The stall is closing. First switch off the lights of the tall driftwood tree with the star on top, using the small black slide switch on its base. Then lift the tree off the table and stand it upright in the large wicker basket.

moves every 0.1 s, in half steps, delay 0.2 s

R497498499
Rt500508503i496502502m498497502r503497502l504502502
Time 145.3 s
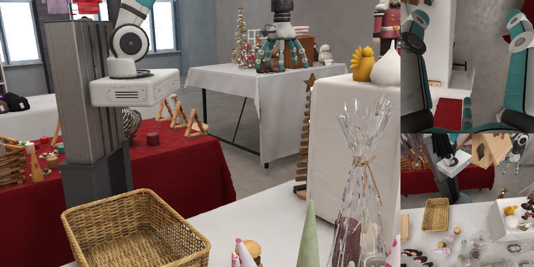C517 R575537575500600500520500598158t500410647i585472647m553573647r447573647l415472647e486433548

Rt500537510i482508507m488484507r512485507l518508507
Rt500569507i461516510m475467510r526467510l538517510
Rt500589489i451520507m468457507r533459507l548521507
Rt500576476i455517502m471461502r530462502l545519502
Rt500543479i472510499m482476499r518477499l528512499
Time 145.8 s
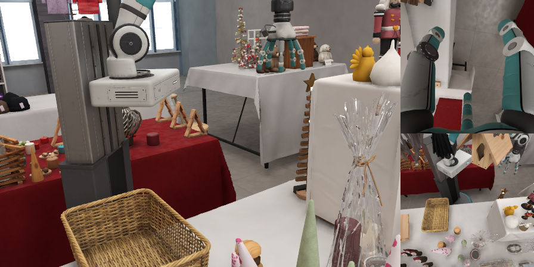C517 R575537576500600500520500598116t500447657i569479653m542559653r458559653l431480653e486433548

Ri492503499m495493499r505494500l508504499
Rt500505496i498501499m499498499r501499499l499500500
Rt500496503i491502491m495493491r503495491l507500492
Rt500492506i493499475m497495475r505490473l508498474
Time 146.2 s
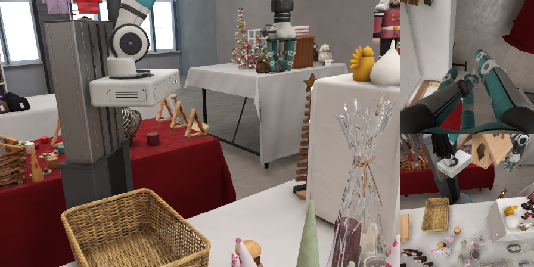C517 R575537576500600500520500598035t500520635i528495656m516523656r485525656l471498656e486433548

Rt500481511i500496458m501501458r499497459l506496458
Rt500482511i505495465m503504465r496503464l494494462
Rt500485509i508496481m502506476r497506476
Rt500493503r497505493
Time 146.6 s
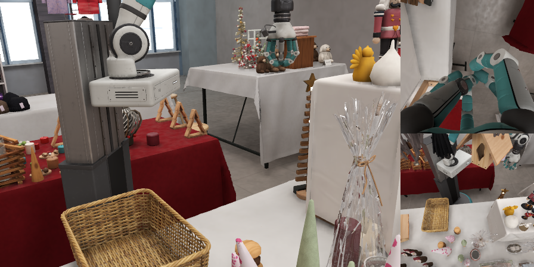C517 R575537576500600500520500598022t500517637i517496631m513515632r487515633l483497631e486433548

Ri504499497m502503497r498503497
Ri502499497r499502498l499499499
R496502495502504499500
R497510492504508499500m501501499
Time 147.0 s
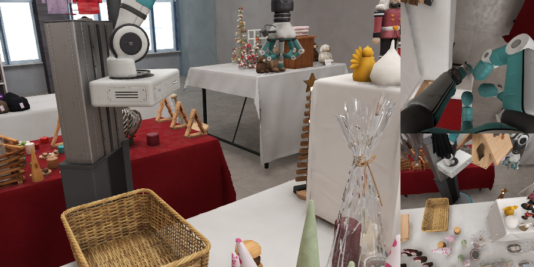C517 R575537576500600500520500598019t500501646i525492611m515521609r484521610l475492609e486433548

R500518487508514497500
R500528483509520495500
R499538479512524493500
R498544477516528490500
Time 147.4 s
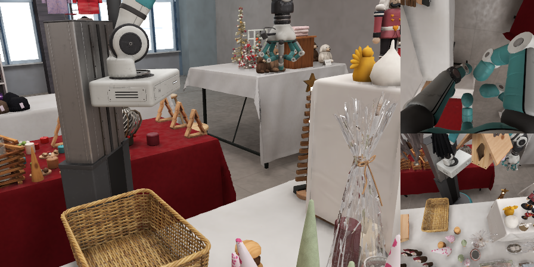C517 R575539575501600503526497597020t500500646i526491609m516522608r484522608l474492608e486433547

R498546477516532486500
R498546477515534484500
R499546479513532483500
R499544479512532481500
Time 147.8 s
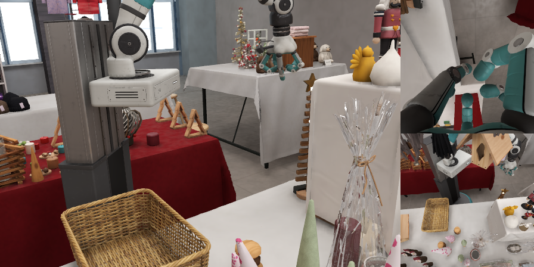C517 R576548570509599512545485588021t500500646i526491609m516522608r484522608l474492608e486432544

R498542482510532481500
R497542480510534481500
R498542482508534482500
R498542482508534482500
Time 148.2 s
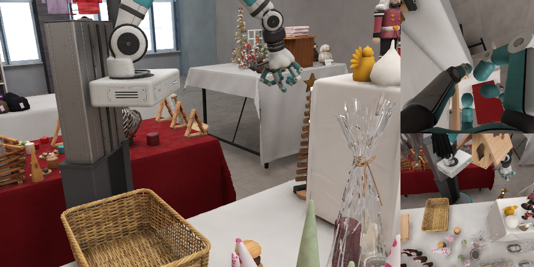C517 R577558567526595517562471573021t500500646i526491609m516522608r484522608l474492608e485431542

R498540482506534483500
R497540480505536483500
R498540482505536483500
R498540482503536484500
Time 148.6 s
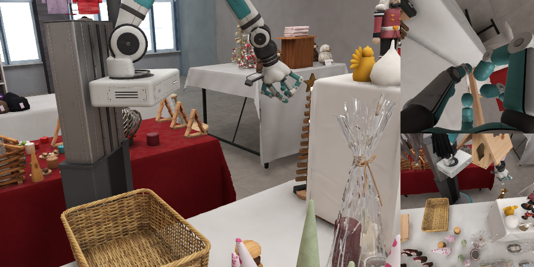C517 R577568563542590514573458553021t500500646i526491609m516522608r484522608l474492608e487433542

R497542480501536485500
R495542481501536487500
R498540482501536487500
R498540482501536487500
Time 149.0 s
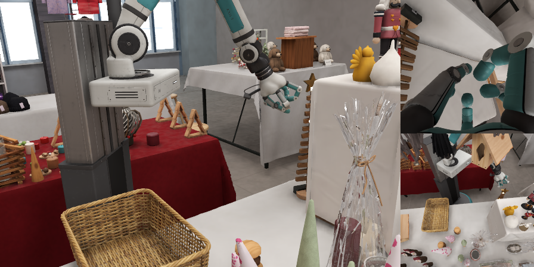C517 R578577559554584503580448531021t500500646i526491609m516522608r484522608l474492608e493436545

R498542482500538487500
R500542483500538489500
R500542483500538489500
R498542484501538491500
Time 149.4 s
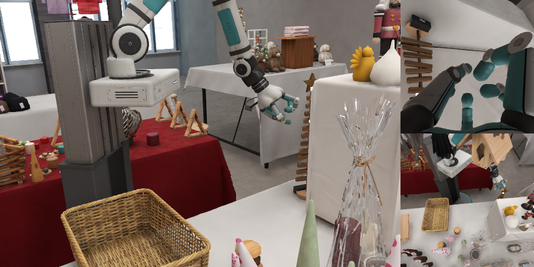C517 R578586554560579488580440508021t500500646i526491609m516522608r484522608l474492608e501443551

R498542484499538492500
R500542483500538494500
R500540483502538495500
R500540483504538494500
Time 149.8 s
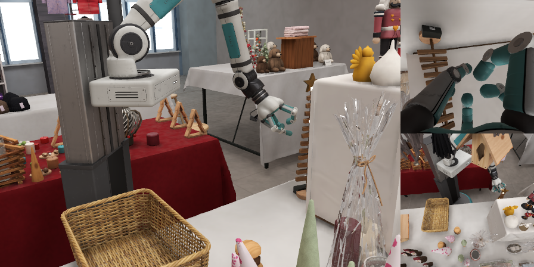C517 R578595550559575470575435486021t500500646i526491609m516522608r484522608l474492608e508453557

R498538484504540494500
R499538485505540496500
R501536485506538498500
R503536484508538497500
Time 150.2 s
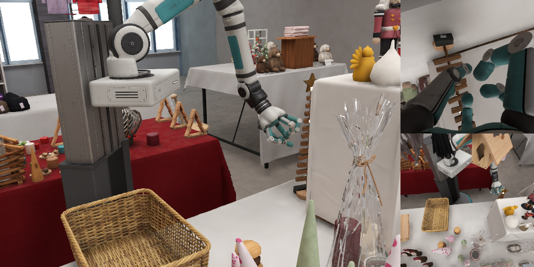C517 R579605547551574456565433464021t500500646i526491609m516522608r484522608l474492608e514462562

R503534484510538498500
R503532484510538498500
R505532483510536498500
R505532485510534498500
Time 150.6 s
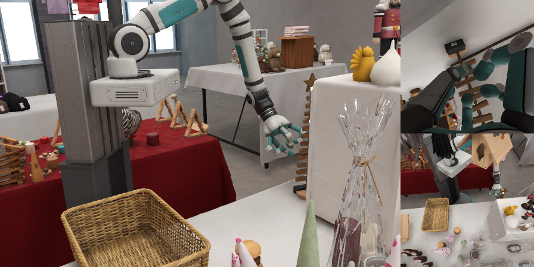C517 R579613543538576447550435443021t500500646i526491609m516522608r484522608l474492608e519471563

R505528485508532499500
R504522488506528500500
R501518491506520500500
R499512492504512500500
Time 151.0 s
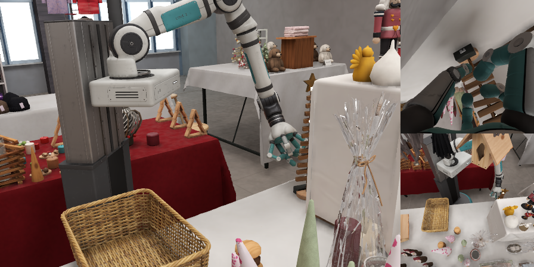C517 R580620540524579444532439428021t500500646i526491609m516522608r484522608l474492608e523478561

R498506494503508501500
hold
hold
hold
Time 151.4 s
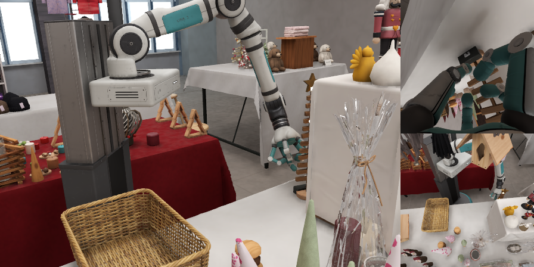C517 R580623539517581444524441423021t500500646i526491609m516522608r484522608l474492608e525482560

hold
hold
R497496497
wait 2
R499498498
R504506492
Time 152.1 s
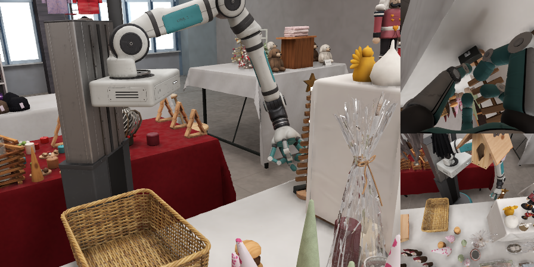C517 R580623539517581444524441423021t500500646i526491609m516522608r484522608l474492608e525482560

R509518484
R514532474
R517538470499498498500
R515532471
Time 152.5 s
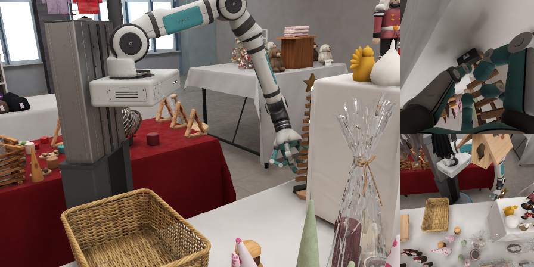C517 R582626536517581444524441423021t500500646i526491609m516522608r484522608l474492608e526484559

R509524478501500497500
R504516482
R499512485
R494508489
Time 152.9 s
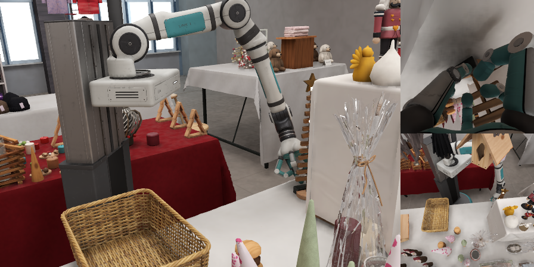C517 R585633531518581444524441423021t500500646i526491609m516522608r484522608l474492608e529491556

R492506495
R492504496
R492504496
R492504496
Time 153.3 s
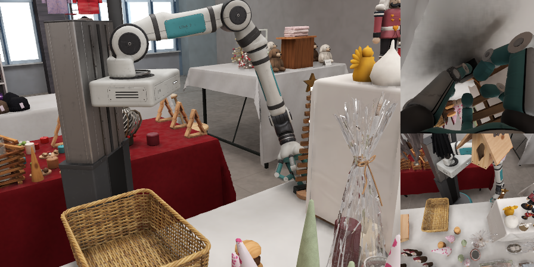C517 R584635529518581444524441423021t500500646i526491609m516522608r484522608l474492608e529493554

R490504497
R490504497t500500501
R490506497
R490506495t500498502
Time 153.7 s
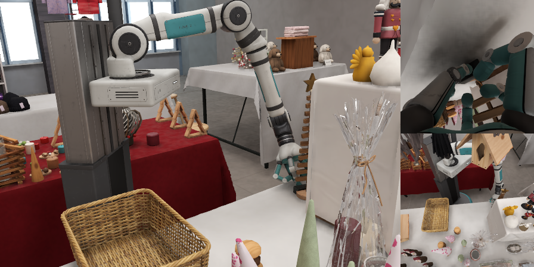C517 R583636529518581444524441423021t500501645i526491609m516522608r484522608l474492608e529493554

R490506495
Rt500498501
Rt500498501
hold
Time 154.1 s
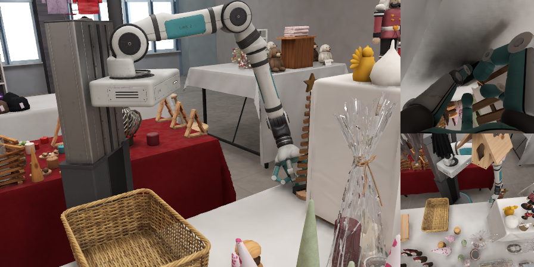C517 R582638529518581444524441423022t500501646i526491609m516522608r484522608l474492608e530494554

R498498501
R498490507t500497501
R499480515
R498468522t500499500
R492456524t500501499
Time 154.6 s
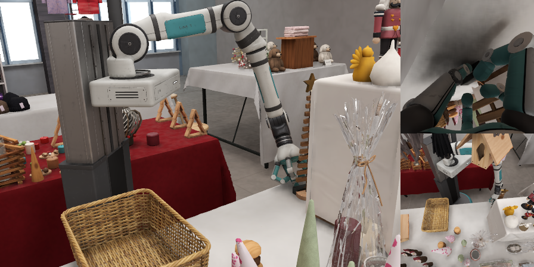C517 R582636530518581444524441423021t500499647i526491609m516522608r484522608l474492608e529493555

R482440526503500501500
R470426524507498502500
R460416519518494502500
R451414512529492502500
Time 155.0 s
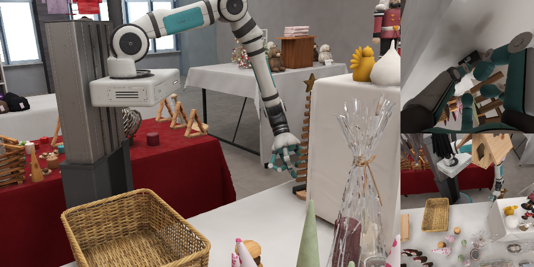C517 R579626535518582445524442422021t500500646i526491609m516522608r484522608l474492608e526485558

R450422503532488501500
R457436499532488499500
R464450496529490498500
R473462495523492498500
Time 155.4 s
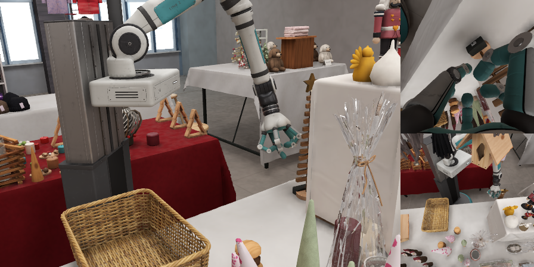C517 R570610538521591464531459414021t500500646i526491609m516522608r484522608l474492608e517462553

R481474494516494498500
R488484496510496498500
R493492498506498500500
hold
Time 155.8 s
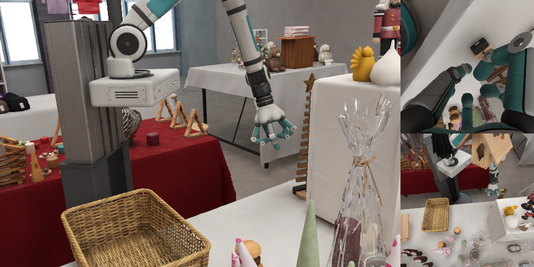C517 R565602538524595479535472411021t500500646i526491609m516522608r484522608l474492608e509450545

hold
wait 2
Rt500499501m500500501l500500501
Rt500487505i506498513m502502511r498503511l494498513
Rt500458510i531490533m511516531r488516531l469490533
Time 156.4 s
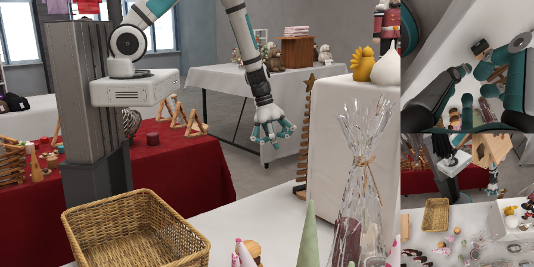C517 R565602538524595481536473411021t500500646i526491609m516522608r484522608l474492608e508449544

Rt500435506i565479530m527537537r473537537l435479530
Rt500428495i574476508m532545525r468544525l426476509
Ri556482489m523532509r477531509l444482489
Rt500475492i528491486m510514500r490514500l472491486
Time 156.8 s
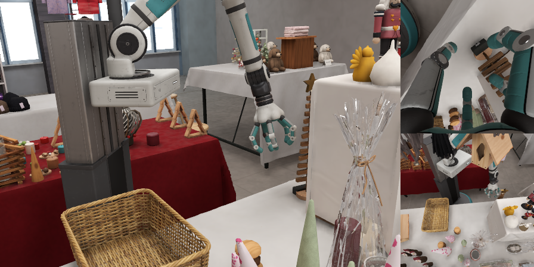C517 R565602538524595481536473411097t500447656i570477645m534547645r466547645l430477645e508449544

Rm505506498r495507498
Ri503499497l496499496
R497498497t500502499m500500499r500500499
R494494496506500498500t500506500i501500499m497496500r503496500
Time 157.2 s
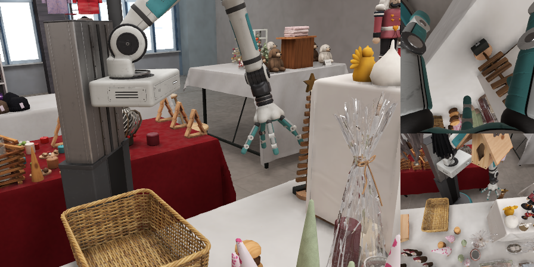C517 R564602538524595481536473411158t500411647i612463630m551571647r449571647l388464630e508449544

R494490496511498496500t500509500m495493500r505493500
R491484493517496494500t500510500m494492500r506492500
R486482492521494494500t500509500m494492500r506491500
R489482493517494494500t500507500m494492500r506491500
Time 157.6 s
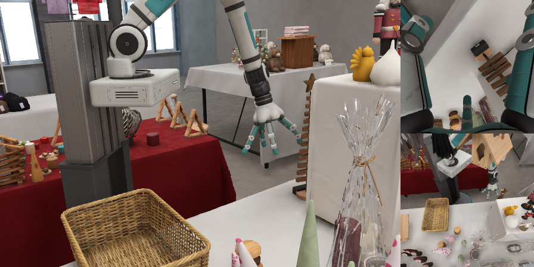C517 R564601538526596487536477410147t500418647i610464631m548566647r452566647l391465633e507448542

R492486495511496496500t500506500m494492500r506491500
R490492497510498498500t500505500m493491500r507491500
R490492497509498497500t500506500m493491500r507491500
R493490494509498495500t500507500m493491500r507491500
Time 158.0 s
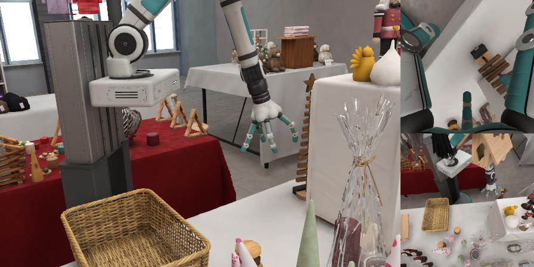C517 R562598537529596498539487409123t500428647i611464631m541556647r460555647l391465633e504444537

R493490494509496495500t500508500m494491500r507491500
R492490495511496494500t500508500m493491500r507491500
R486480492516496490500t500508500m493491500r507491500
R480466486524492485500t500508500m493490500r507491500
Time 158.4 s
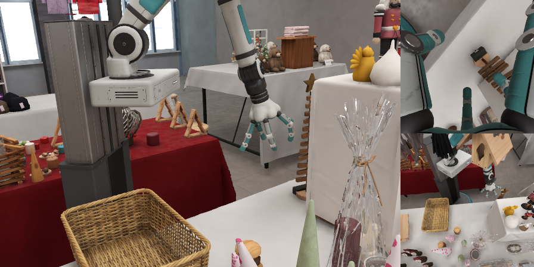C517 R561596537532595506541492409099t500437647i611464631m533545647r468544647l391465633e502443534

R473454480528490479500t500509500m493490500r507490500
R471444472527490475500t500509500m493490500r507490500
R476436464524494472500t500510500m493491500r507490500
R483428453522498468500t500511500m493491500r507490500
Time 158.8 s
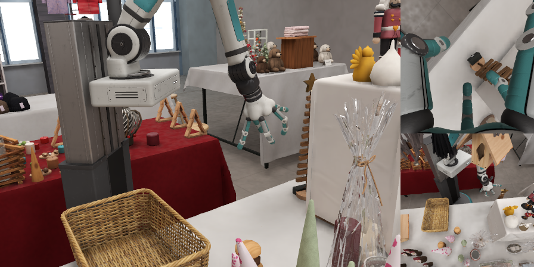C517 R558588534542587524545502411073t500448647i611464631m524533647r476533647l391465633e497439527

R495420444520502467500t500511499m493490499r507490499
R508416440515508467500t500511499m497495499r504495499
R519416442513510465500t500511500m497495500r503496500
R527414447512510464500t500511500
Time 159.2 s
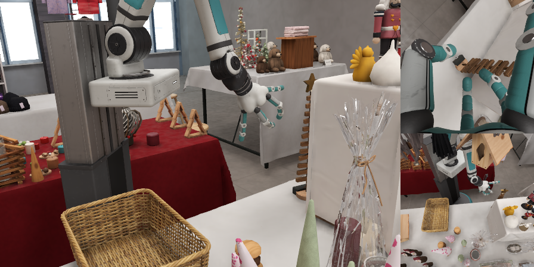C517 R556572524561571536547505412046t500461647i611464631m516522647r485521647l391465633e485433517

R537416455512510464500t500506500m500499500r500499500
R540422464513508465500t500507497i501500499m495493497r505494497l497499497
R536432472510504469500t500501500i502500498m499499500r500500499l496498496
R532442477507502474500t500502500r500501500
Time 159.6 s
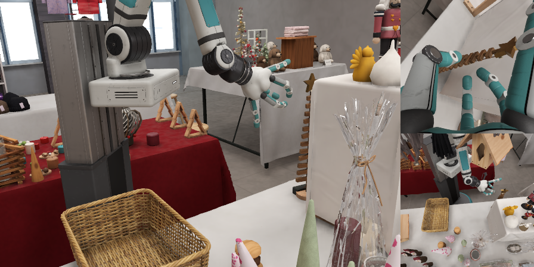C517 R563553513579549537541502409034t500472646i611464631m515519647r486519647l391465633e478430514

R524456485505502479500t500506498i501500499m497497498r502496498l497499497
R516472490505502485500t500513494i498500502m493491494r507490495l501501501
R507484495503502490500t500500501i503499497m501502500r499502501l497499497
Rm504505503r496505503
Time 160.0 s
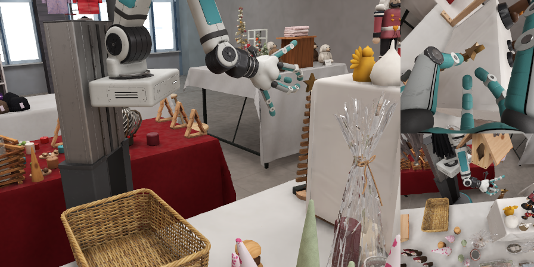C517 R570541509587532538540500408025t500478644i609465632m511516645r489516645l391464633e477431512

Rl494498494
Ri502499498l496499496
hold
Rl496499496
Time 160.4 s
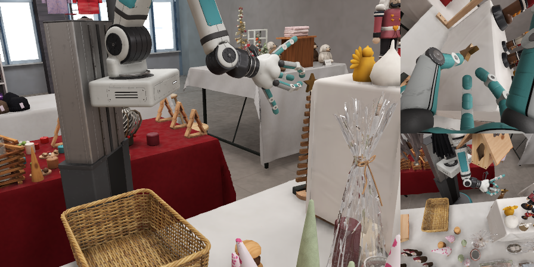C517 R571540509588529537539500408030t500476646i613464629m514519647r486518647l391464632e478431512

Rl496499496
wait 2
R508502505
R521506509
R530510512
R535512515
R536512517
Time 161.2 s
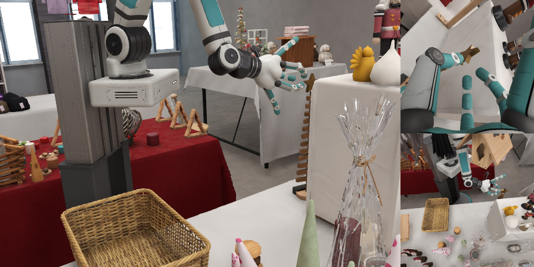C517 R573541510588529538539500408031t500476646i613463629m514519647r486519647l391465632e480432512

R533510515t500501500m499498500r501499500
R528506511500500500500t500505500m497496500r503496500
R517504506m497496500
R508502504t500505500m496495500r503496500
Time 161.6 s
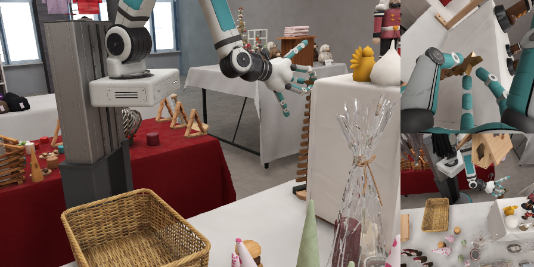C517 R581544514588530538539500408031t500476646i613463629m514519647r486519647l391465632e486435512

Rt500505500m496495500r504496500
Rt500505500m496495499r503496499
Rt500505500m496495499r504495499
R497498499t500505500m496495499r503495500
